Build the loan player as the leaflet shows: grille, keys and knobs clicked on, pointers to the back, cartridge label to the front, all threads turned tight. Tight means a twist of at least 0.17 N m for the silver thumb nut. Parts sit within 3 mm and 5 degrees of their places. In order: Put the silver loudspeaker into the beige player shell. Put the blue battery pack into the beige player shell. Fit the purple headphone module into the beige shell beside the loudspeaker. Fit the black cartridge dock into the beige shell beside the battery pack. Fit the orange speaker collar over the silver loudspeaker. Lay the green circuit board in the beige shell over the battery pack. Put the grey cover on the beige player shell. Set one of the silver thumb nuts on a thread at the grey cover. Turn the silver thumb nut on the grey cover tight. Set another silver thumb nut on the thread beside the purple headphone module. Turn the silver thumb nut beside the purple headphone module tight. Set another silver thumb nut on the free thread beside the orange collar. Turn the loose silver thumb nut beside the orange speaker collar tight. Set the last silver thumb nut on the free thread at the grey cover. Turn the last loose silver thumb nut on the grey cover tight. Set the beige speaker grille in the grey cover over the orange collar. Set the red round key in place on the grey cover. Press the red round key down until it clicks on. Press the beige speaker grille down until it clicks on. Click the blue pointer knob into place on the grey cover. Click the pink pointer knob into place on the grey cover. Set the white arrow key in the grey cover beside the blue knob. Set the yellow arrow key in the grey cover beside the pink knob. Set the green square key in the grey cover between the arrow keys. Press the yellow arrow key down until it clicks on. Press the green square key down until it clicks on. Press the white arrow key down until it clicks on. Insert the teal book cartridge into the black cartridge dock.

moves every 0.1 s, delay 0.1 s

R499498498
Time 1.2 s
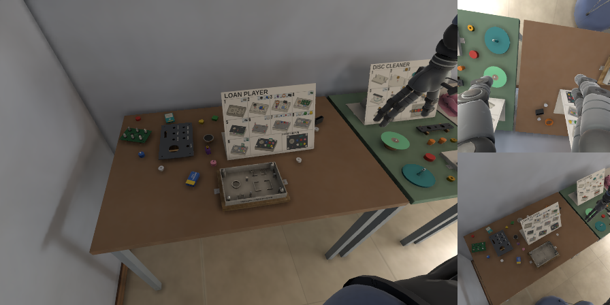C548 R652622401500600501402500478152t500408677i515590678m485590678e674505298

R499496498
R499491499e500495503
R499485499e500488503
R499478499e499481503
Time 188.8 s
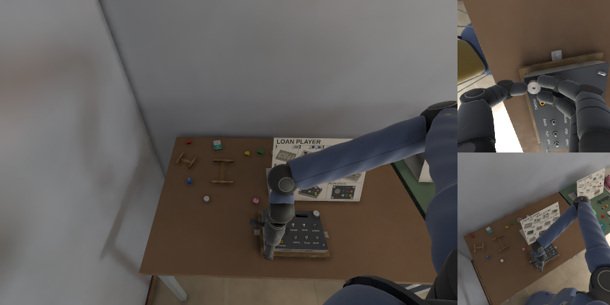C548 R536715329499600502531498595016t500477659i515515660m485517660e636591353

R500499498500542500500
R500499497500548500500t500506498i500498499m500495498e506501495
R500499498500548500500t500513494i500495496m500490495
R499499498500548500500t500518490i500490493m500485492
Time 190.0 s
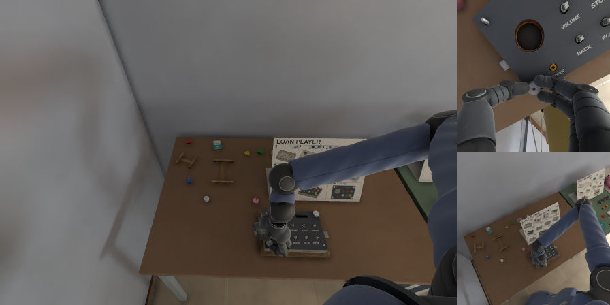C548 R536715329498600501572502430010t500481658i515510659m485517661e638595349

R498499498500549500500
R498499498500549500500e503500497
R498499499500548500500
R497499499500548499500
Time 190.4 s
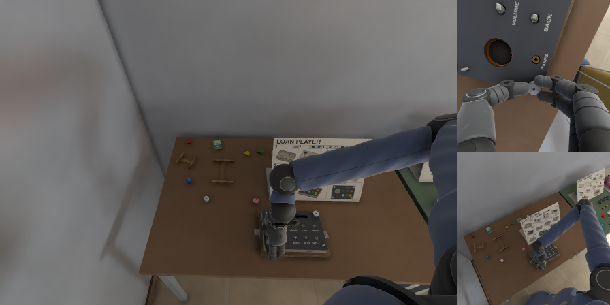C548 R536715328498600502509502400010t500481658i515510659m485517661e639597348

R497499499500549499500
R497499500500549500500
R497499500501549500500e504502496
R497499501501549500500
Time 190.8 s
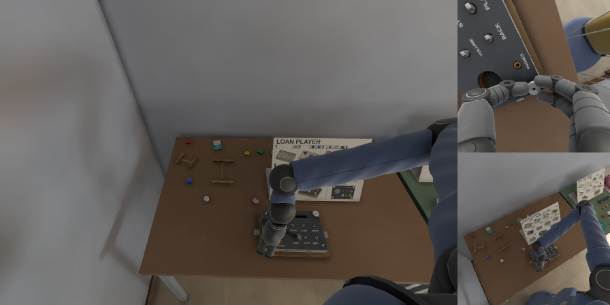C548 R536715328498600501441500419010t500481658i515510659m485517661e640599346

R497499500500548499500
R498499500500548500500e501501497
R498499500500549500500
R498499500500549500500i500490494m500481489
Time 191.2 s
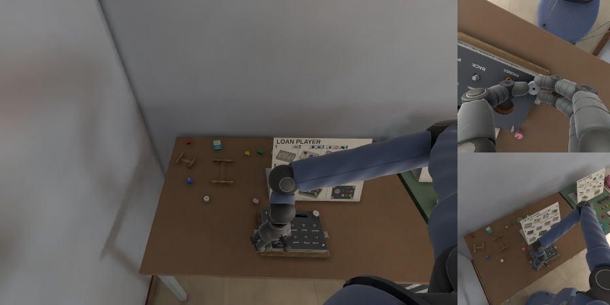C548 R536715328498600502403499477010t500481658i515509659m485517661e640600346

R499499501500549500500
R499499501500548500500e504499497
R500499501500548500500
R500499501500548500500
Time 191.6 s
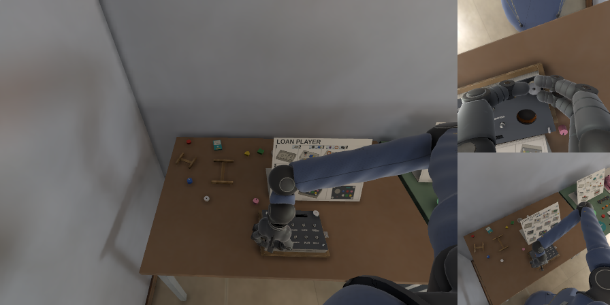C548 R536715328498600502408498539010t500481658i515509659m485517661e641601345

R500499501499549500500
R500499500499549500500
R500499500500547500500e503500496
R500499500500533500500
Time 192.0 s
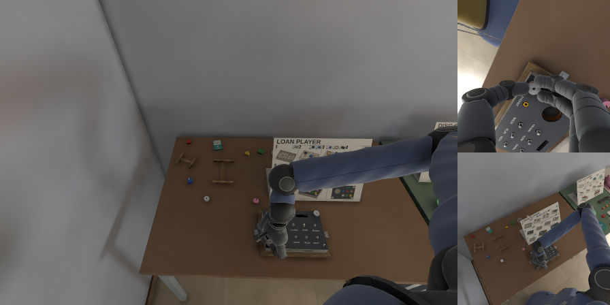C548 R536715328498600501464498593010t500481658i515509659m485517661e641603344

R500499499500514500500
hold
hold
R500499499500496500500t500514493i500491496m500483491
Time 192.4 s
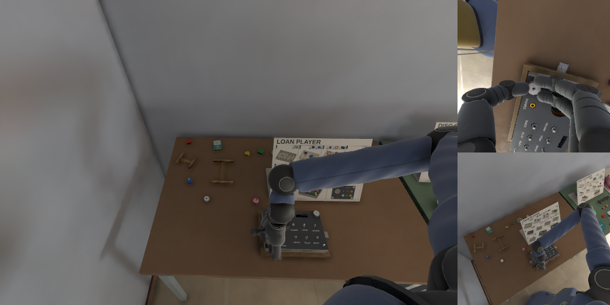C548 R536715328498600502484498599010t500481658i515509659m485517661e641603344

R500499499500490500500t500506497i500496498m500493496
R500499500500475500500t500499500i500501500m500501500
R500499500500460500500t500498500i500502500m500502500
R500499500500453500500t500497500i500504500m500504500e503493501
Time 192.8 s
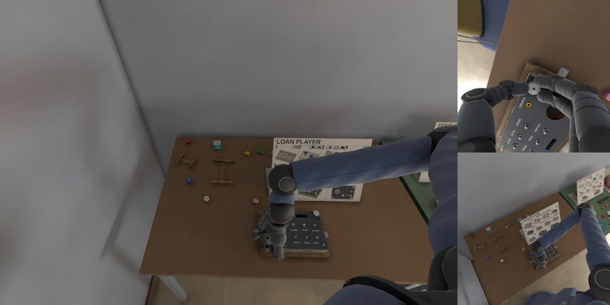C548 R536715329498600502461498592012t500479659i515510659m485517661e641603344

R500499500500451500500t500496500i500504500m500505500
R499499499500451500500t500496500i500510500
R499499499500452500500t500497500i500511500m500502499
R499499499500452500500t500499500i500507501m500500499e502496500
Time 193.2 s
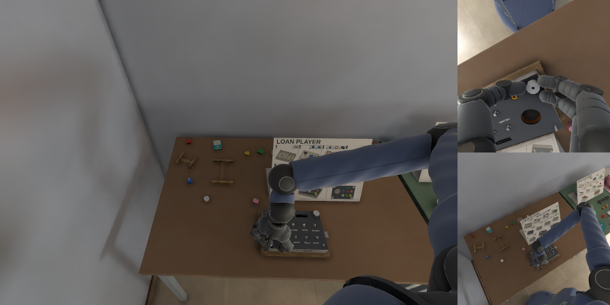C548 R536715329498600501410498544022t500475659i515518659m485522661e641601345

R499498499500452500500t500502500i500502501
R499498498501452500500e502494501
R499499498501452500500
R499499499500452500500t500502500
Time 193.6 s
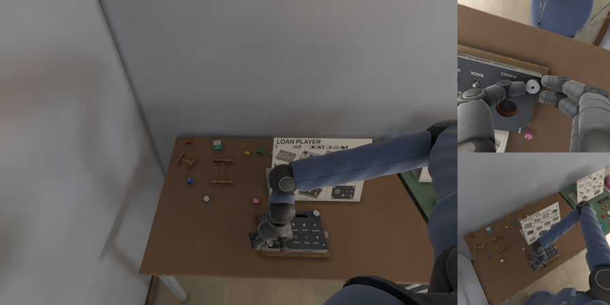C548 R536715328498600502403499475023t500476659i515522660m485522660e640600346

R499499499500453500500
R499499499500452500500e502494501
R499499499500452500500
R499498499500452500500
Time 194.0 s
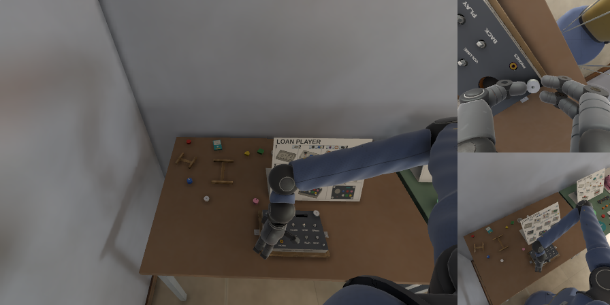C548 R536715329498600502442500418023t500477659i515522660m485522660e640599347

R499498499501452500500
R499499499501452500500e501494501
R500499499500453500500
R499499499500453500500
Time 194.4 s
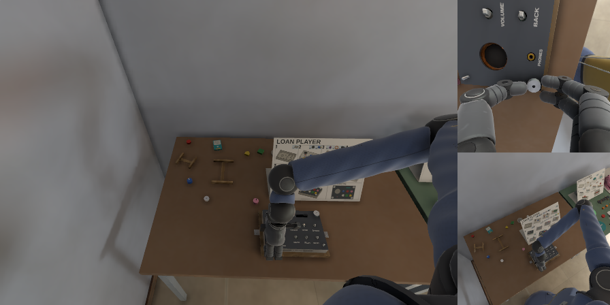C548 R536715329498600502509502400022t500477659i515522660m485522660e639597348

R499499498500452500500
R499499498501452500500
R499498499501452500500e501494501
R499499499500452500500
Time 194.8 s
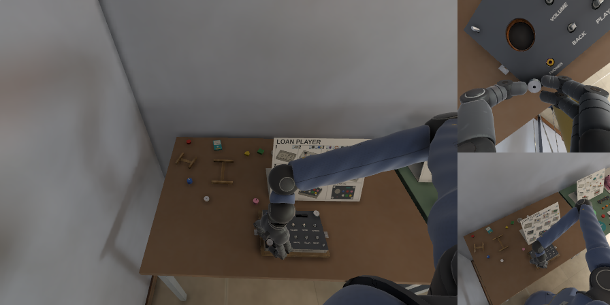C548 R536715329498600502565502424022t500477659i515522660m485522660e639596348

R499498499500452500500
R500499498500452500500
R500499499501452500500e501494501
R499499499501453500500
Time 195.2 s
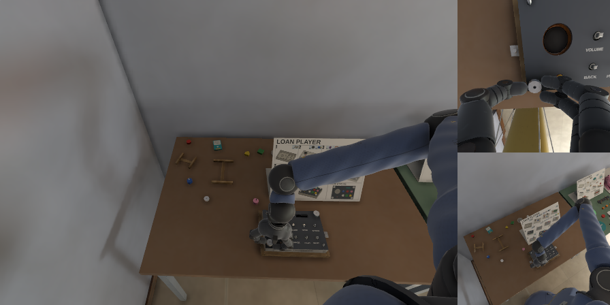C548 R536715328498600502600502493022t500477659i515522660m485522660e638595349

R498498499500453500500
R499498499500452500500
R500499499500452500500e501494500
R500499499500452500500
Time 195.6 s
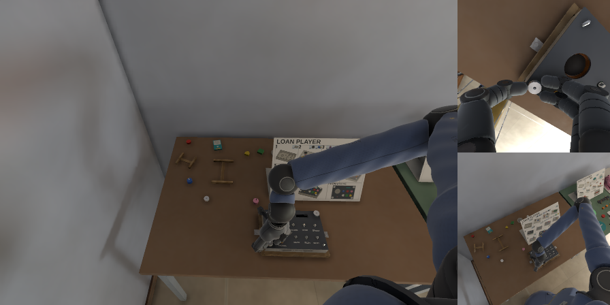C548 R536715329498600502581500559022t500477659i515522660m485522660e638593351

R499499499500453500500
R499499499501456500500
R499499499501472500500
R499498499500489500500
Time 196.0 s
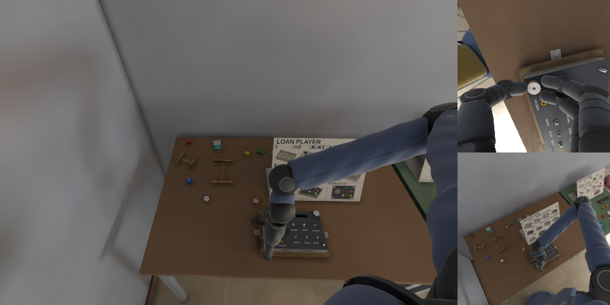C548 R536715329498600502534499594022t500477659i515522660m485522660e637592352

hold
hold
R500500498t500504500i500496500m500496500
R500500498500501499500i500495500m500495500
R500499499500502499500t500504500i500495500m500495500
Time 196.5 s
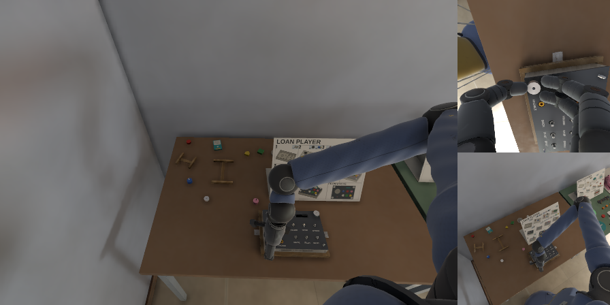C548 R536715328498600502524499597020t500478659i515521660m485521660e637591352

R500499499500503500500t500498500i500495500m500495500
R500499499500508500500i500495500m500500499
R500499499500515500500i500495500m500501500e504497498
R499499499500529500500t500503499i500498499m500497499
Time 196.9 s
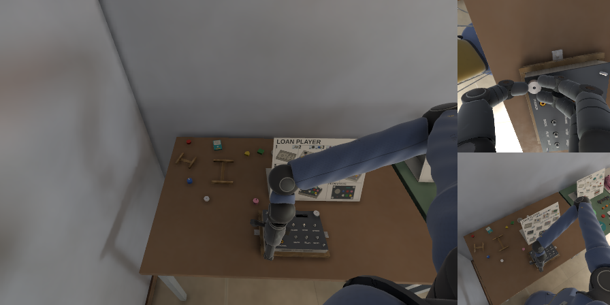C548 R536716328499600501530499595014t500479659i515515660m485516660e637592352

R499499499500541500500t500510495i500494496m500491497
R500499498500548500500t500516491i500490493m500487493
R500499498500548500500t500516490i500488492m500486492e503502495
R499499498500548500500t500517491i500486492m500485492
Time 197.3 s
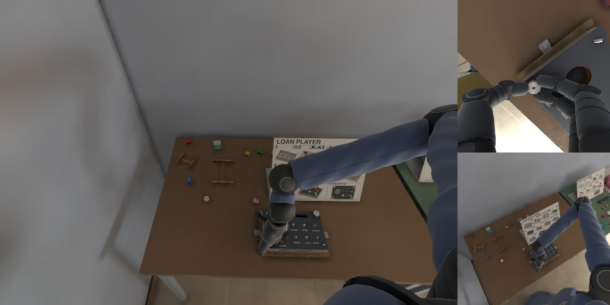C548 R536716328498600501568500573012t500480658i515514660m485516660e638593351

R499499498500548500500
R499499498500549500500
R499499498500549500500m500484492e504501496
R499499499500549500500
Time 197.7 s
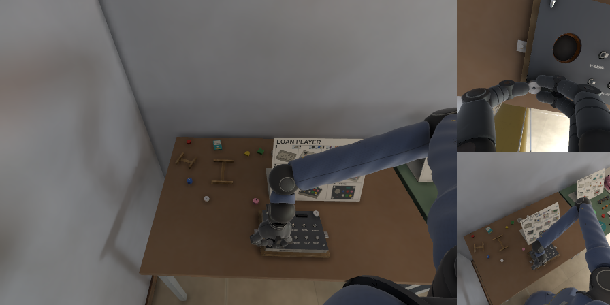C548 R536716328498600501600502502012t500481658i515514660m485516660e638594350

R499499498500548500500
R499499498500548500500
R499499498500548499500
R499499499500549499500e503502497
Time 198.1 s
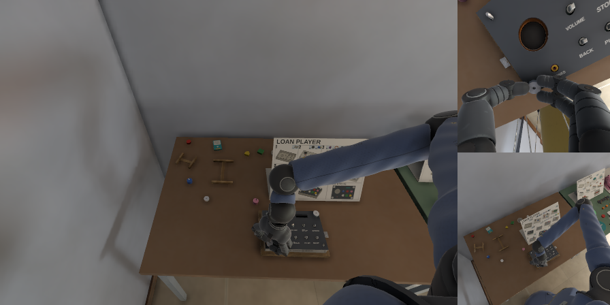C548 R536715328498600501577502436011t500481658i515514661m485516661e639596348

R498499499500549500500
R499499499501548500500
R499499499501548500500e504502496
R499499499500548500500
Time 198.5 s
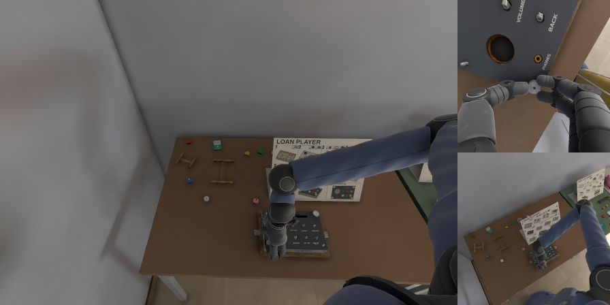C548 R536716328498600501524501403011t500481658i515514661m485516661e639597347

R499499499500549500500
R499499499500549499500e503503496
R499499499500548499500
R499499499500548500500e504500496
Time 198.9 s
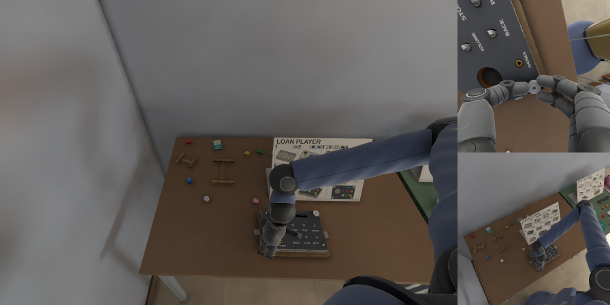C548 R536715328499600501447500415011t500481658i515514661m485516661e640598347

R499499499500549500500
R499499499500549500500
R499499499500548499500
R499499499500548499500t500516491m500483490e503501497
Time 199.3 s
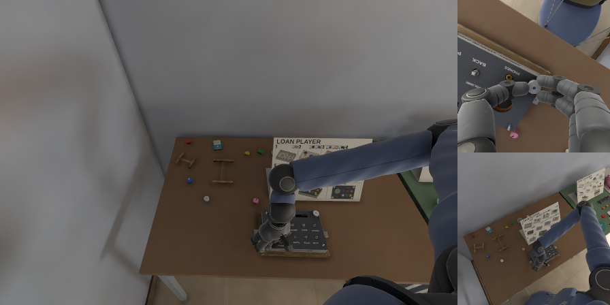C548 R536715328498600501408499462011t500481658i515514661m485516661e641600346

R499499499500549500500
R500499499500549500500
R500499499500548499500e504502497
R500499499500548499500
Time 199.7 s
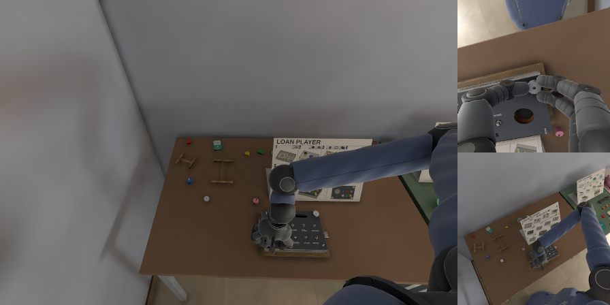C548 R536716328498600502408498540011t500481658i515514661m485516661e641601344

R499499500500549500500
R499499499500549500500e505501495
R500499499500547500500
R500499499500532500500
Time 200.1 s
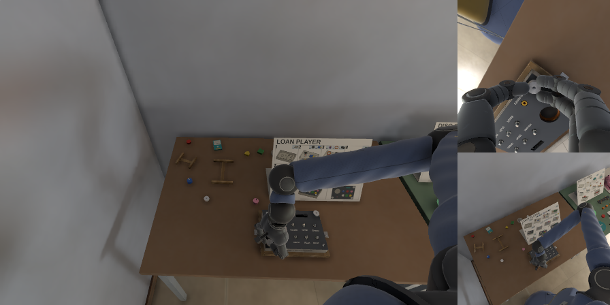C548 R536716329498600502457498590011t500481658i515514661m485516661e641603344

R500499499500514500500
hold
hold
R499499499500496500500t500513493i500488493m500485492
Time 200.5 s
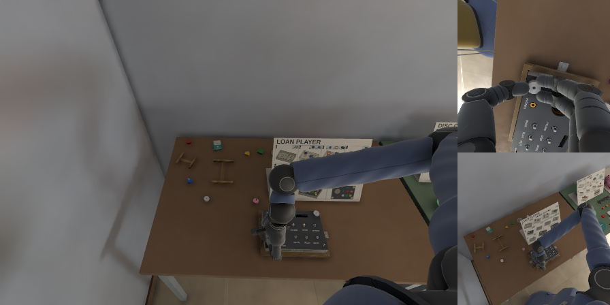C548 R536716329498600502485498599011t500481658i515514661m485516661e642603343

R499499499500490500500t500506497i500495497m500494497
R499499499500475500500t500499500i500501500m500501500e502495501
R499499499500460500500t500498500i500502500m500502500
R499499499500453500500t500497500i500504500m500504500
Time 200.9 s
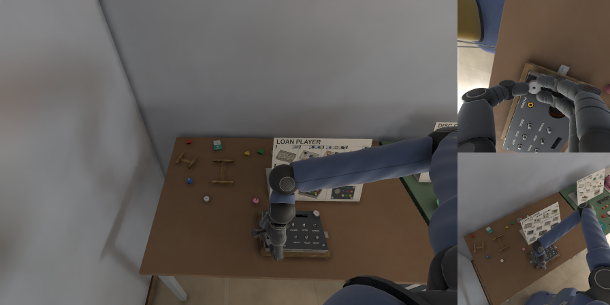C548 R536716329498600502475498597012t500481658i515514661m485516661e641603344

R499499499500452500500t500496500i500505500m500505500
R499499499500452500500t500496500i500507500m500504500e502494501
R499499499500452500500t500497500i500505500
R499498500500452500500t500501500i500503499
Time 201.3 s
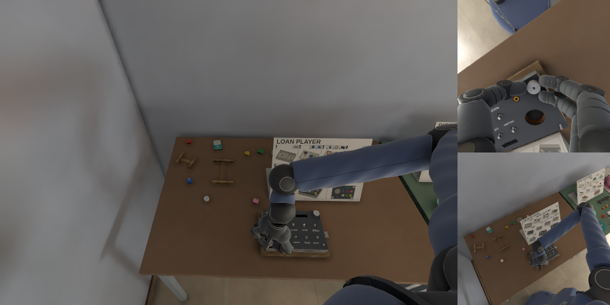C548 R536715328498600501420498559020t500477659i515518661m485520661e641601345

R500499498500452500500
R500499498501453500500e502495500
R499499498501453500500
R498498500500452500500m500500499
